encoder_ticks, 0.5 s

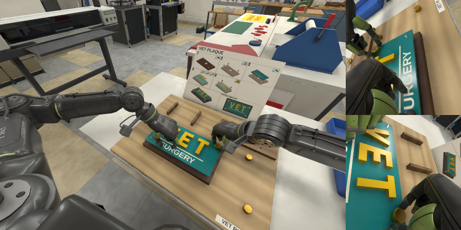R joints 85 33 -94 113 62 -54 37, 442 -3 73, 1 0 -100, 63 77 1, 13, tips 17 27 125, 15 66 126, 7 45 75, -10 41 67, -22 40 61. L joints 70 68 -77 123 98 -56 -31, 364 175 71, 1 0 -100, -19 98 0, 17, tips 15 -24 124, 15 -69 125, 6 -43 74, -10 -40 66, -21 -39 59. Torso joints 408. Base. Camera 94 33 531, 65 29 -70, 40 -92 0
3021,2429,977,3332,2756,1437,2469,13,17,27,125,15,66,126,7,45,75,-10,41,67,-22,40,61,2846,2823,1169,3448,3165,1414,1699,17,15,-24,124,15,-69,125,6,-43,74,-10,-40,66,-21,-39,59,408,0,0,2048

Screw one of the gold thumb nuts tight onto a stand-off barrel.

3022,2428,977,3330,2758,1437,2468,6,-1,33,124,32,60,126,7,45,75,-10,41,67,-22,40,61,2831,2821,1158,3441,3154,1424,1690,25,15,-21,125,14,-77,127,6,-43,75,-10,-40,66,-21,-39,59,408,0,0,2048
